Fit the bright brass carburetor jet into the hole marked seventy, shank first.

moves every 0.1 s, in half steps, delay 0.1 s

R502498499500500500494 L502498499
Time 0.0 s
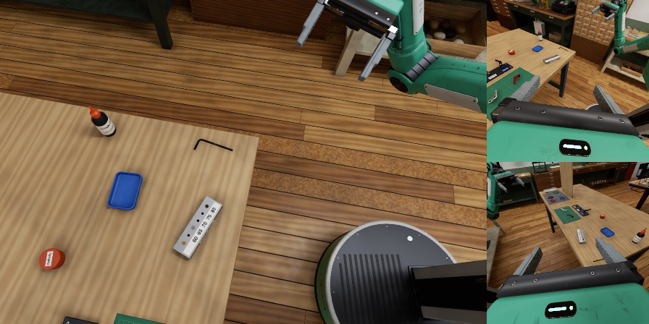C567 R535602341450537422414489550110e612661386 L533605184475538589597505525110e602656114

R496504493501502498500
R486512484503508497489
R472522467504514493500
R456534450505518491489
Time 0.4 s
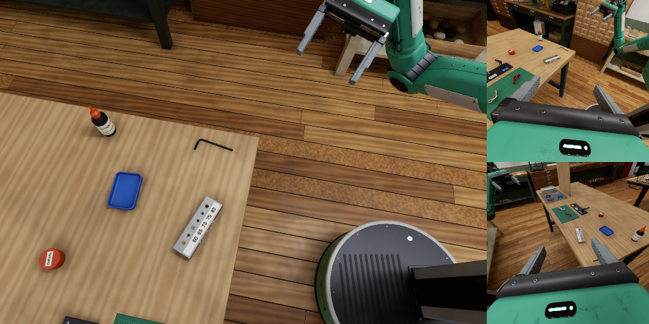C567 R532604338447539425416491554093e612661386 L533605184475538589597505525110e602656114

R446540441505520489500
R443544436505520489489e470500487
R446546435505522489500e462504481
R446546435505522489488e455506477
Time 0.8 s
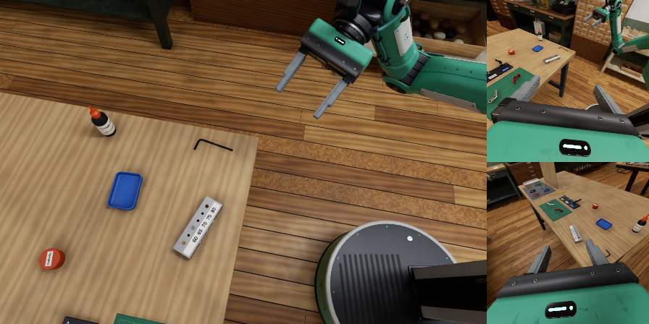C567 R522613327442546433423495564071e608660385 L533605184475538589597505525110e602656114

R446548435505522489500e449506469
R445548437505522489489e447508460
R445550437507522490500e445512453
R445552437507522490489e443514446
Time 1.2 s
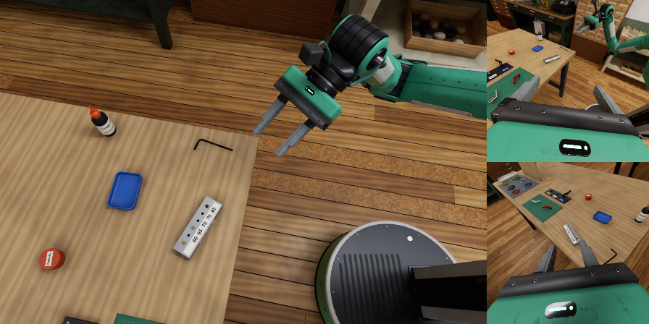C567 R507625311436555447436499577048e597661378 L533605184475538589597505525110e602656114

R447552437505522489500e444516440
R449554440505522489489e450516436
R448558442505520489500e454516435
R449560444505520489496e457516434
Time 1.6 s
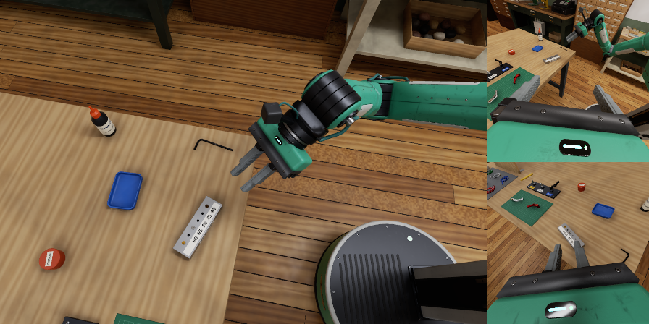C567 R495637297433563461449500586026e586665366 L533605184475538589597505525110e602656114

R451562446505518491500e466516436
R452564449504512495500e477516442
R458562457503508497500
R466558467
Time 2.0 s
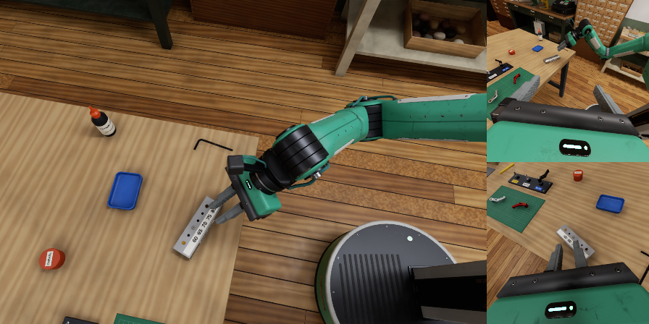C567 R484652285433568470459500591022e578668353 L533605184475538589597505525110e602656113

R474546480 L503498503
R484532489
R493518496
R498510499
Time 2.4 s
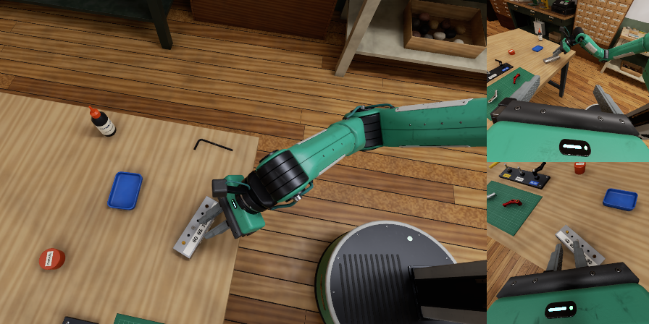C567 R478661281433569471460500592022e578670347 L533605184475538589597505525110e602656114

R500504500
hold
R502500501
hold
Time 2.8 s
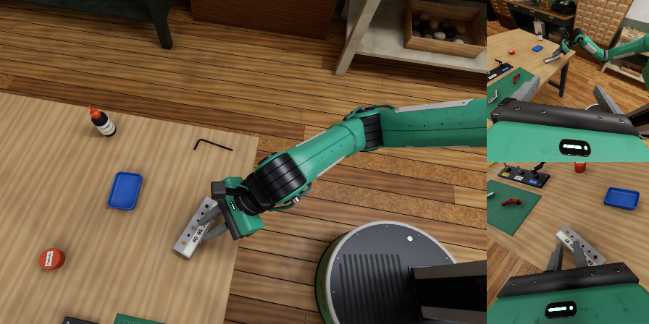C567 R478662281433569471460500592022e578671347 L533605184475538589597505525110e602656114

R501498502
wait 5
R503496503
hold
hold
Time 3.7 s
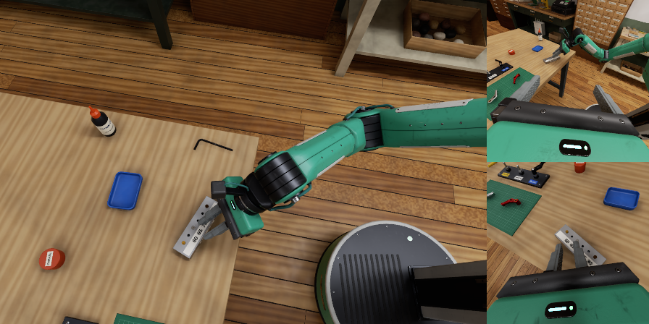C567 R478662281433569471460500592022e578671347 L533605184475538589597505525110e602656114

R502500501
R493502496
R479508492
R466512486
R459514482
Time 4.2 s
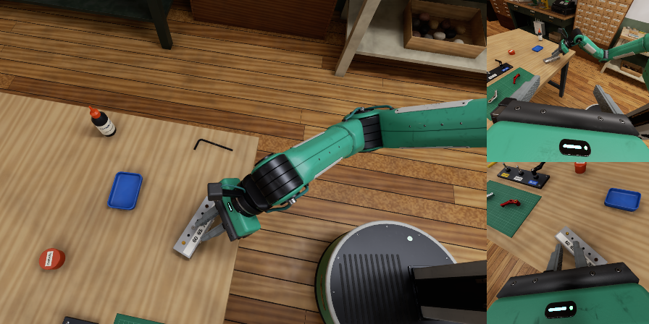C567 R476663280433569471460500592022e577671346 L533605184475538589597505525110e602656114

R461514483
R467516484
R476514491
R487514494
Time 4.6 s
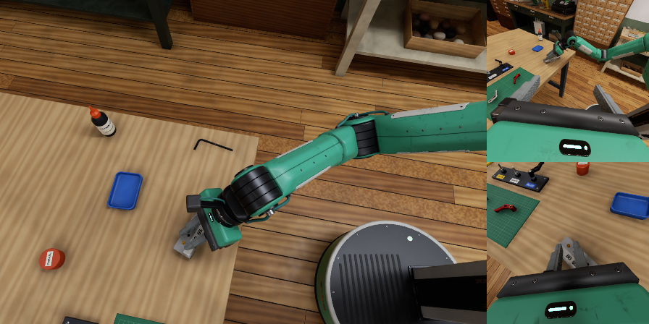C567 R467667276434569471460500592022e573669341 L533605184475538589597505525110e602656114

R496510499
R501506502
hold
hold
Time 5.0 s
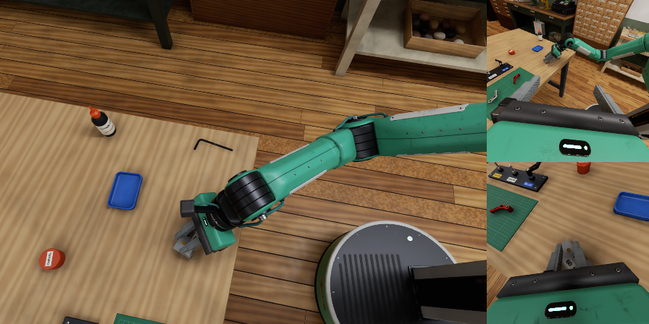C567 R465670275433569471460500592022e572669339 L533605184475538589597505525110e602656114

R502498501499500502493
hold
hold
R501498502498500499485
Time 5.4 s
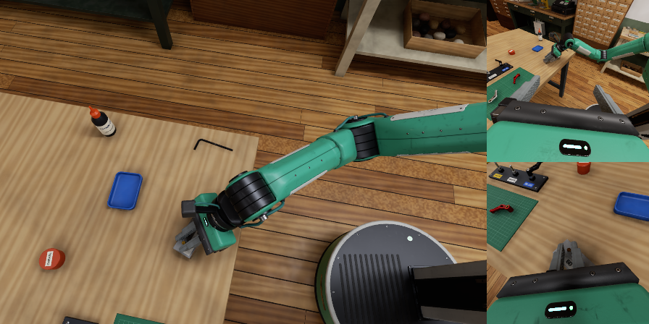C567 R465670275433568471460499592015e572669339 L533605184475538589597505525110e602656114

hold
hold
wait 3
R501494502
R501490502
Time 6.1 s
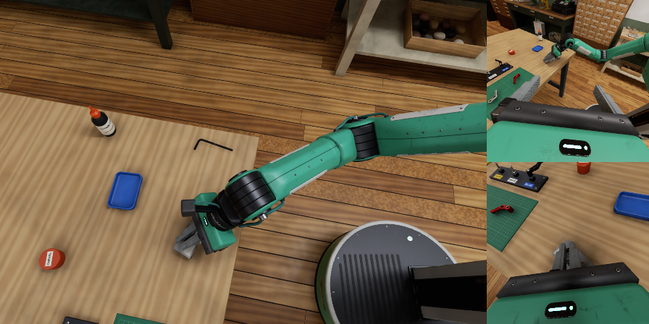C567 R465670275433568470460500592007e573669339 L533605184475538589597505525110e602656114

R501484502
R503482503
R506480508
R510480517
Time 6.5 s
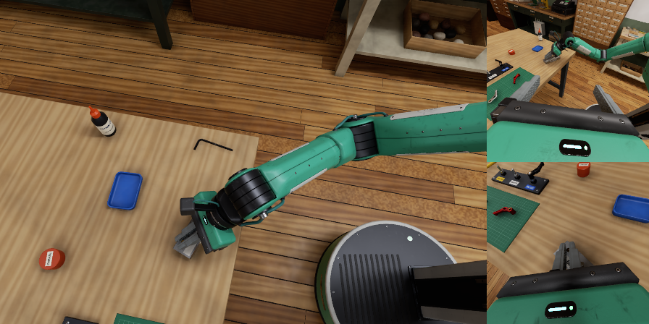C567 R465667275433568470460500592007e572668340 L533605184475538589597505525110e602656114

R518486530e510502515
R524492540
R525498543500500500500
R524502540
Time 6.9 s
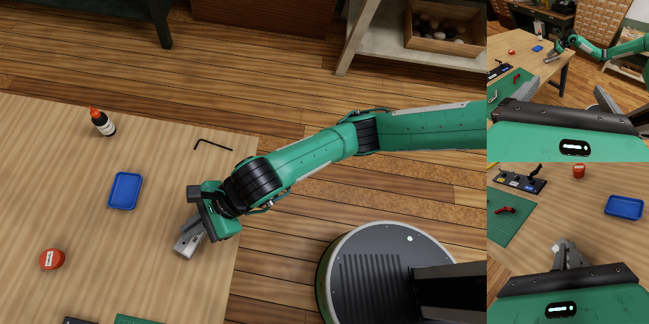C567 R468664281433568470460500592007e574669344 L533605184475538589597505525110e602656114

R518506530
R510508517
R504508507
R503508503
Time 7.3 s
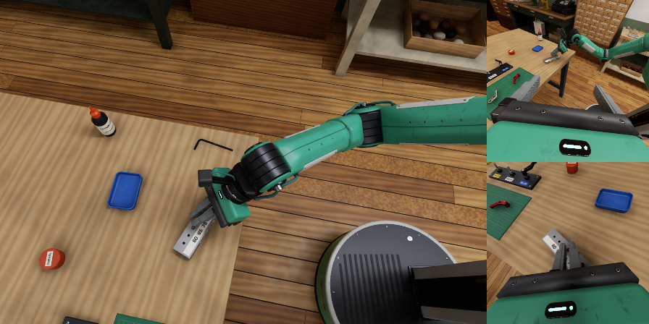C567 R472666287433568471460500592007e578670349 L533605184475538589597505525110e602656114

hold
R502500501
hold
hold
hold
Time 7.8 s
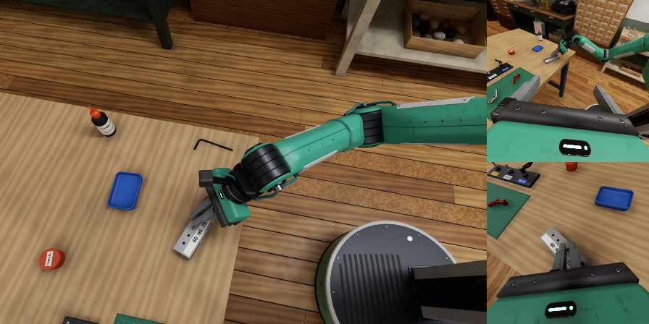C567 R472667288433568471460500592007e579670350 L533605184475538589597505525110e602656114

hold
R502500501
R502502501
R502504501
R502504501
R501504502
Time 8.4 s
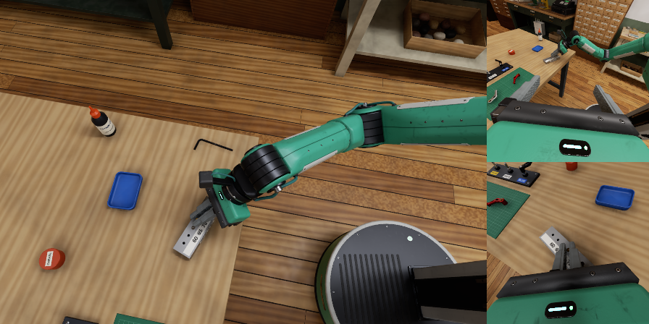C567 R472668287433568471460500592007e579671349 L533605184475538589597505525110e602656114

R501506502
R502506501
R504506501
hold
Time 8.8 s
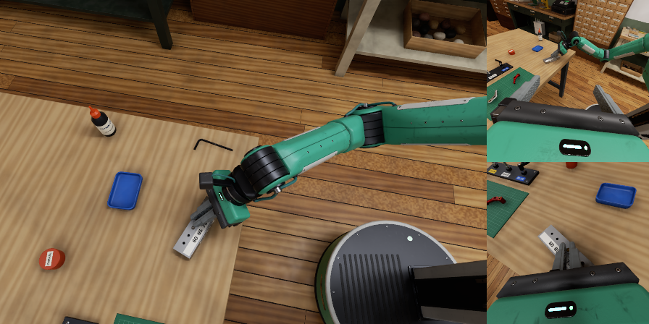C567 R472670287433568471460500592007e580671349 L533605184475538589597505525110e602656114

R502502501
hold
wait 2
R502500501501500498510
R502498501501500498511
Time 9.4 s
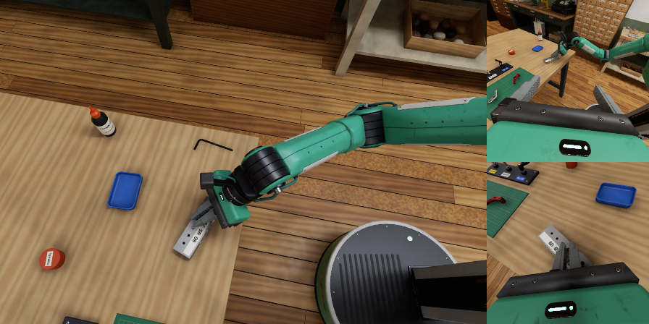C567 R472670287433568471460500592007e580671349 L533605184475538589597505525110e602656114

R502496501
R501492502
R501486502
R503478503499500502512
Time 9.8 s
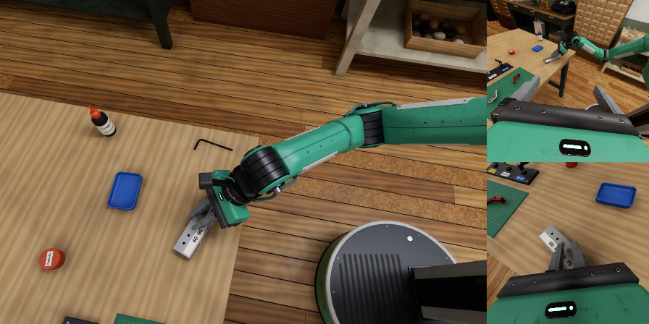C567 R472669287434569471460500592018e580671349 L533605184475538589597505525110e602656114

R509464505
R516452509500500500530
R530442513
R539436517500500500539
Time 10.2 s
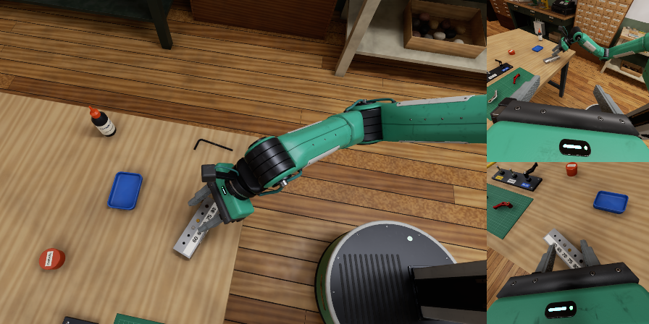C567 R474661289433568471460500592059e578669351 L533605184475538589597505525110e602656114

R546434521e499488518
R548440522500500500529e501490517
R540458520e501492517
R527472514
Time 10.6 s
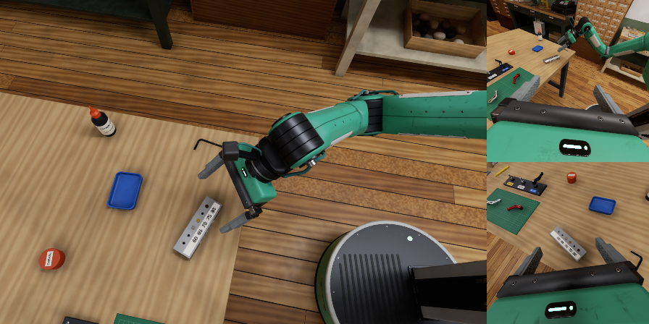C567 R484647293433568471460500592110e578666355 L533605184475538589597505525110e602656114

R515486506
hold
hold
hold
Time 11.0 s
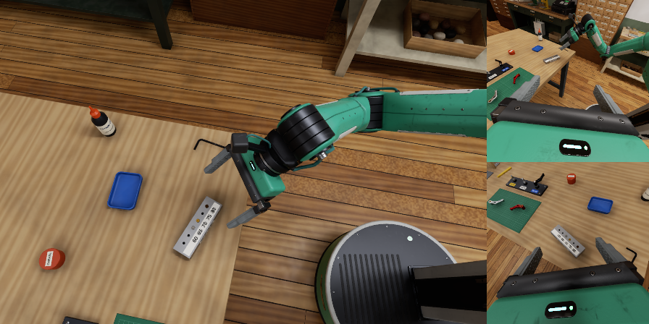C567 R486645294433568471460500592110e579666357 L533605184475538589597505525110e602656114

hold
hold
hold
hold
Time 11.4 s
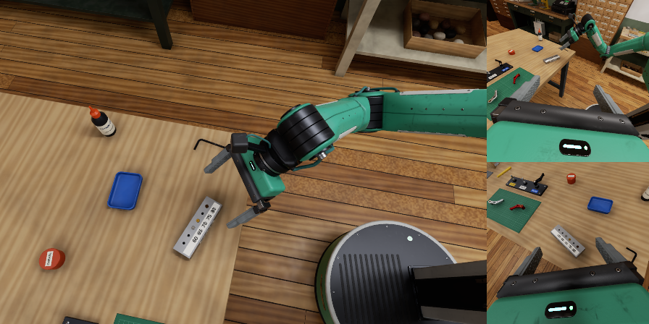C567 R486645294433568471460500592110e579665357 L533605184475538589597505525110e602656114

hold
